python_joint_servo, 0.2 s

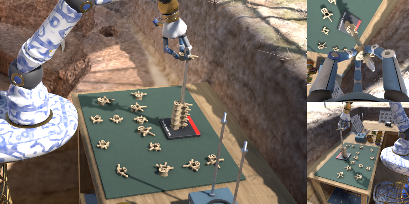R joints 32 30 55 85 -32 62 26, 610 45 343, 30 1 -95, 95 0 30, 27, tips 0 -12 145, 24 13 146, -22 12 146. Torso joints 575. Base. Camera 47 -1475 1110, 25 82 -52, 96 -26 6
arm.servo_j([0.562, 0.520, 0.952, 1.476, -0.556, 1.083, 0.462])
arm.gripper.move(0.027)
arm.move_thumb(0.000, -0.012, 0.145)
arm.move_index(0.024, 0.013, 0.146)
arm.move_middle(-0.022, 0.012, 0.146)
torso.move(0.575)
base.move(0.000, 0.000, 0.000)

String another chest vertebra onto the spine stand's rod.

arm.servo_j([0.545, 0.552, 0.898, 1.591, -0.600, 0.942, 0.512])
arm.gripper.move(0.012)
arm.move_thumb(0.000, -0.003, 0.141)
arm.move_index(0.008, 0.007, 0.139)
arm.move_middle(-0.007, 0.006, 0.140)
